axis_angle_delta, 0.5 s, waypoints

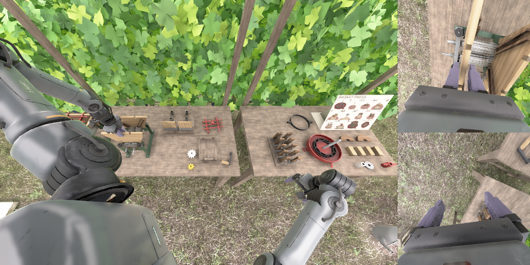R 628 -132 302, 0 0 -100, 0 100 0, 94. L 15 651 275, 0 0 -100, 54 84 1, 24. Base. Head 57 60. Camera 196 56 983, 27 42 -87, 84 -54 0

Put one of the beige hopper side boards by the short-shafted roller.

right position: 0.0 0.0 0.0
left position: 14.8 1.9 3.0; rotation: -0.58 -0.81 0.00 5.8; gripper: 2.7
head: -0.1 0.0
